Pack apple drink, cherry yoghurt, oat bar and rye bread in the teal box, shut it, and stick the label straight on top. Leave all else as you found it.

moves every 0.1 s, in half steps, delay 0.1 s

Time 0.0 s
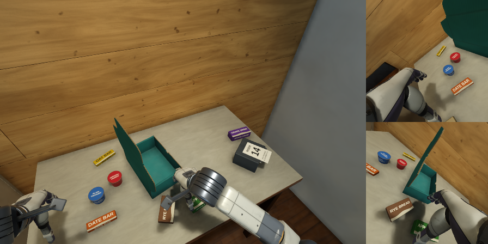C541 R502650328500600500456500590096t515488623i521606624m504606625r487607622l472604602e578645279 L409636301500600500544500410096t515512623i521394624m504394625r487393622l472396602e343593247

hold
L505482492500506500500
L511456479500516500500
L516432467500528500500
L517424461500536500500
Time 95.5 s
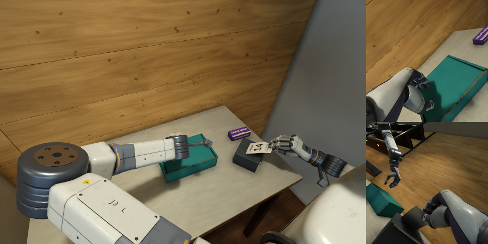C541 R597645380426547547454412516000t515542624i521553625m504552626r488547621l473549610e691627292 L496651376501599512507512401028t515475624i521433625m504432625r488432622l473428609e447566292

R490430505 L473490533492536505500t500496500i500505500m500504500r500505500l500505500e508468505
R470456503500504500500 L476490532493538503500t500496500i500505500m500504500r500505500l500505500e515468514
R450476502498508499500 L478488531493538503500t500496500i500505500m500505500r500505500l500505500e521462520
R432486500498512499500 L480490532493534503500t500496500i500506500m500504500r500505500l500505500e526462526
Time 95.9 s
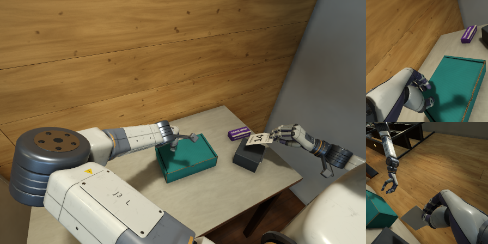C541 R593636381426548548455413517000t515542624i521553625m504552626r488547621l473549610e693624294 L491649381501600507484507401019t515471624i521439626m504436625r488437622l473433609e449561293

R423486499498514499500 L480492532496528502500t500496500i500506500m500505500r500505500l500505500e519486523
R415488501496516500500 L478494536496528502500t500496500i500506500m500505500r500505500l500505500e502526513
R403486501497520498500 L474496538494532501500t500496500i500506500m500505500r500505500l500505500e488566504
R392484499497524498500 L470498540494534501500t500495500i500505500m500505500r500505500l500505500
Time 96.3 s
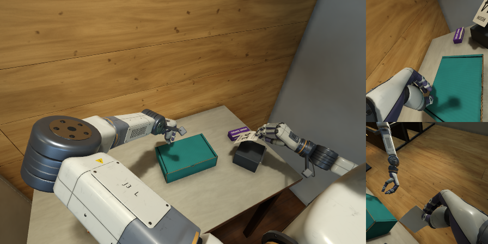C541 R574633381434550556456414525000t515542624i521553625m504552626r488547621l473549610e683637301 L486647390500600502461502408007t516466624i521446626m504443625r488444622l473440609e452563298

R388484499497526498500 L470498538494530501500t499495500m500505500r500505500l500505500
R387486496497528498500e361590515 L478498531497522501500t499495500m500505500l500505500
R388490492498528499500 L491498515500512500500t500495500m500504500
R387496489500526500500e329568469 L498500503t500495500
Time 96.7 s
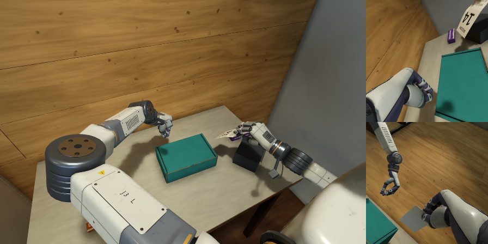C541 R551630381446552566461415535000t515542624i521553625m504552626r488547621l473549610e655656304 L482647396500600500447500415000t515461625i521449626m504448625r488449622l473446609e452573300

R385502488502526501500e337546467 Lt501496499i500503499
R388506492502526501500e356524481 Lt501493497i499505498m500502499
R388510501502524504500e373510504 Lt501493497
R390518510502522504500e392500530 Lt500496499i499503499
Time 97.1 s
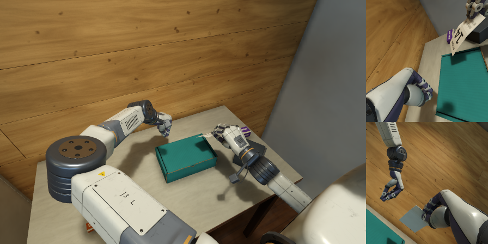C541 R531631380457551575468414541000t515542624i521553625m504552626r488547621l473549610e630662299 L481647395500600500447500415000t515459624i521449626m504450625r488449622l473447609e452573300

R393532514502520504500e412494554 Li500503499
R404540514504516505500e432488568
R425538510505512503500e454486570
R451528507503508502500e470486559
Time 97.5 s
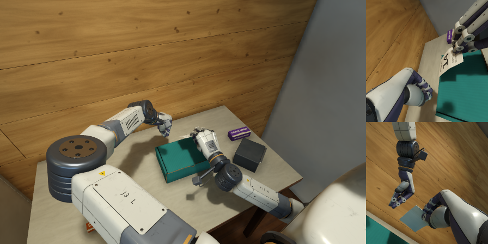C541 R511637382466548581476412542000t515542624i521553625m504552626r488547621l473549610e611661308 L482647396500600500447500415000t514459624i521449626m504450625r488449622l473447609e452573300

R476516504e486492534
hold
hold
hold
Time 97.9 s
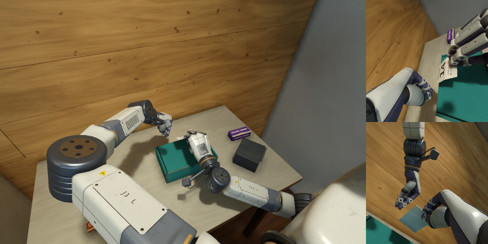C541 R506640383468547582478412542000t515542624i521553625m504552626r488547621l473549610e607659316 L482647396500600500447500415000t514459624i521449626m504450625r488449622l473447609e452573300

hold
hold
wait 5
Rt501509497i500494498m500495497
hold
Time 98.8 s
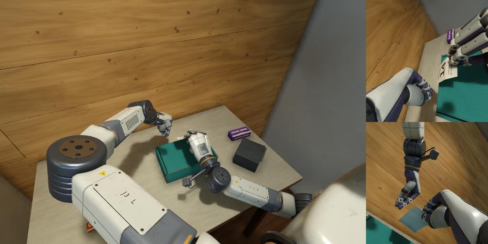C541 R506640383468547582478412542000t515542624i521553625m504552626r488547621l473549610e607659316 L482647396500600500447500415000t514459624i521449626m504450625r488449622l473447609e452573300

hold
hold
hold
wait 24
R500518496
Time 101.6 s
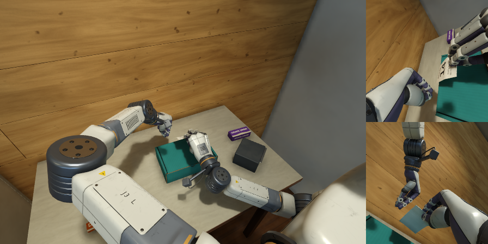C541 R506640383468547582478412542000t515542624i521554625m504552625r488547621l473549610e607659316 L482647396500600500447500415000t514459624i521449626m504450625r488449622l473447609e452573300

R503538492
R505546489
R505544489
R504540486
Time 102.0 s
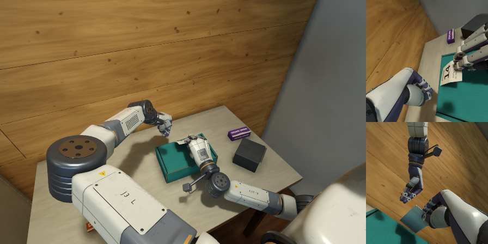C541 R507648381468547582478412542000t515542624i521554625m504552625r488547621l473549610e609660315 L482647396500600500447500415000t514459624i521449626m504450625r488449622l473447609e452573300

R506538487
R507536485
R508534484
R506528483
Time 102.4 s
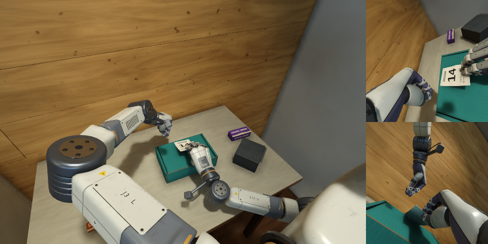C541 R508655379468547582478412542000t515542624i521554625m504552625r488547621l473549610e611660314 L482647396500600500447500415000t514459624i521449626m504450625r488449622l473447609e452573300

R505524484
R504516490
hold
hold
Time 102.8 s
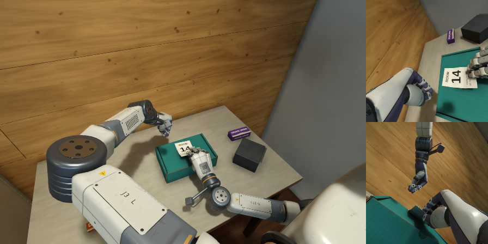C541 R509659376468547582478412542000t515542624i521554625m504552625r488547621l473549610e613661312 L482647396500600500447500415000t514459624i521449626m504450625r488449622l473447609e452573300

hold
hold
hold
hold
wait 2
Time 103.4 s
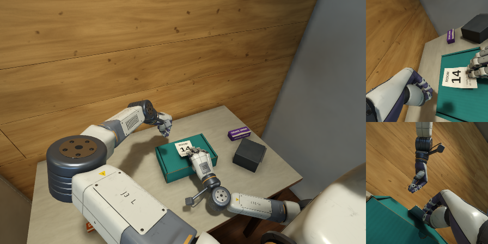C541 R509659376468547582478412542000t515542624i521554625m504552625r488547621l473549610e613661312 L482647396500600500447500415000t514459624i521449626m504450625r488449622l473447609e452573300

hold
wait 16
R499486506
R494472513
R492462516
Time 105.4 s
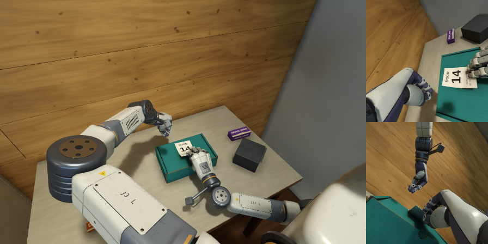C541 R509658376468547582478412542000t515542624i521554625m504552625r488547621l473549610e612661312 L482647396500600500447500415000t514459624i521449626m504450625r488449622l473447609e452573300

R492462516500498500500
R494458517500496500500
R494454517500492500500
R494454517499488502500
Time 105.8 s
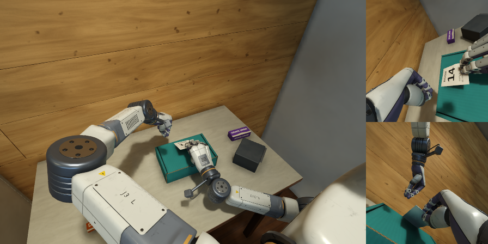C541 R507650380467547582477412542000t515542624i521554625m504552625r488547621l473549610e611660314 L482647396500600500447500415000t514459624i521449626m504450625r488449622l473447609e452573300

R495460516499486502500
R501492506500490500500
R506528494
R507550485
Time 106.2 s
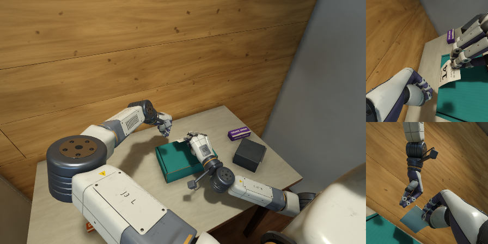C541 R506643382460547579474412540000t515542624i521554625m504552625r488547621l473549610e612660318 L482647396500600500447500415000t514459624i521449626m504450625r488449622l473447609e452573300

R507548485
R508546484
R509540482
R511534483
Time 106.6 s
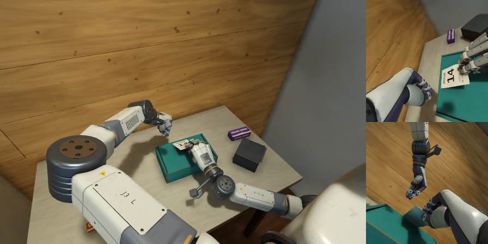C541 R508653379460547579474412540000t515542624i521554625m504552625r488547621l473549610e615660316 L482647396500600500447500415000t514459624i521449626m504450625r488449622l473447609e452573300

R509530485
R505518489
hold
R500500500
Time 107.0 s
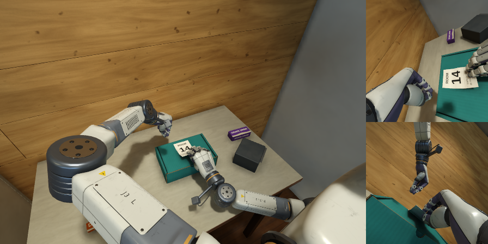C541 R509659376460547579474412540000t515542624i521554625m504552625r488547621l473549610e617661314 L482647396500600500447500415000t514459624i521449626m504450625r488449622l473447609e452573300

hold
hold
hold
hold
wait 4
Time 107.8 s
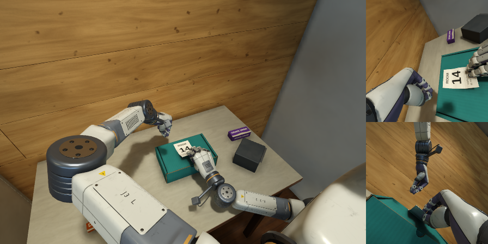C541 R509659376460547579474412540000t515542624i521554625m504552625r488547621l473549610e617661314 L482647396500600500447500415000t514459624i521449626m504450625r488449622l473447609e452573300

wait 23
Rt501508497i500493497m500496498
hold
hold
hold
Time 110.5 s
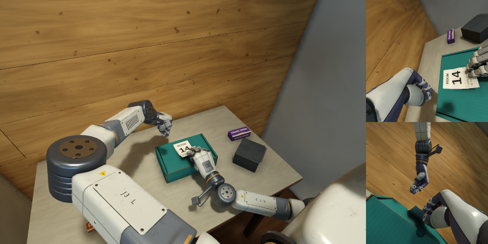C541 R509659376460547579474412540000t515541624i522553625m504552626r488547621l473549610e617661314 L482647396500600500447500415000t514459624i521449626m504450625r488449622l473447609e452573300

hold
hold
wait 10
L529514499
L558528498
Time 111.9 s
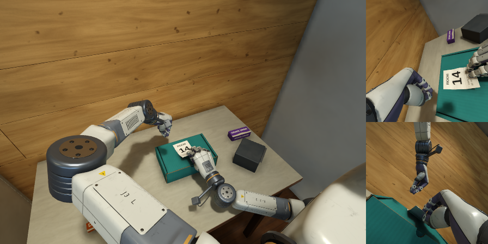C541 R509659376460547579474412540000t515541624i522553625m504552626r488547621l473549610e617661314 L482647396500600500447500415000t514459624i521449626m504450625r488449622l473447609e452573300

L581538498e525492532
L583542499
L565546498
L538550495
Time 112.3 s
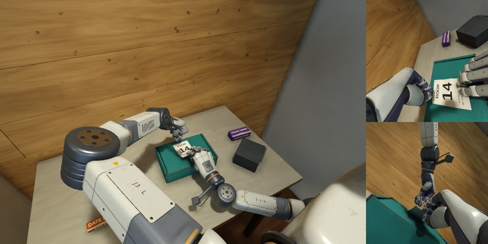C541 R510659376460547579474412540000t515541624i522553625m504552626r488547621l473549610e617661314 L499656395500600500447500415000t514459624i521449626m504450625r488449622l473447609e458573307

L515546495
L502536497
L500520500
Lt501495498
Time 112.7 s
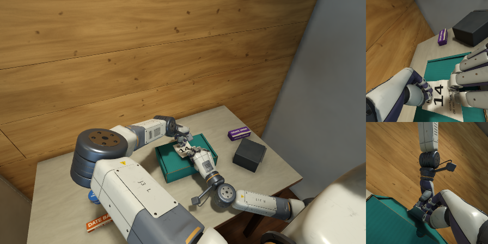C541 R509659376460547579474412540000t515541624i522553625m504552626r488547621l473549610e617661314 L501663395500600501447500415000t515459624i521449626m504450625r488449622l473447609e459576308

Rt501509497i499495498 Lt501491497i499506498
Lt502489496m500502499
Li499507497
Rt501504499i500497499m500498499 Li499506497
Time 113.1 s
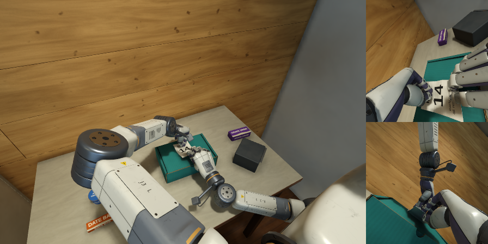C541 R509659376460547579474412540000t515541624i521553625m504552626r488547621l473549610e617661314 L501663395500600501447500415000t514458624i521450626m504451625r488449622l473447609e459576308

Rt501500500i501500500m500499500
Rt500498500i500502500m500502500r500502500l500502500
Rt500496500i500504500m500504500r500505500l500505500
Rt500489500i500511500m500513499r500517501l500512500
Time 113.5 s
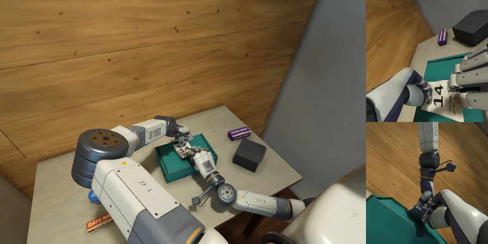C541 R509659376460547579474412540000t515540624i522554625m504553626r488548621l473550609e618661314 L501663395500600501447501415000t514458624i521449625m504451625r488449622l473447609e459577309

Rt500486500r500514500l499516501
Rt499487499i499508500r500509500l500509500
Rt499491499r500506500l500506499
Rl500504499
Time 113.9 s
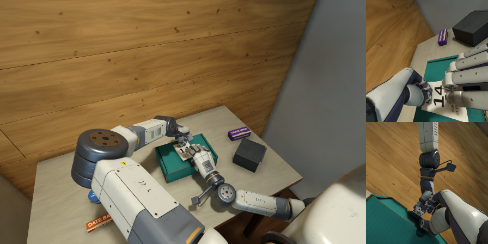C541 R509659376460547579474412540024t516526624i521564625m504565625r488562622l473564610e617661314 L501663395500600501447501415000t514458624i521449625m504451625r488449622l473447609e459577308

hold
Rt499499500
Rt499501500
Rt499502500
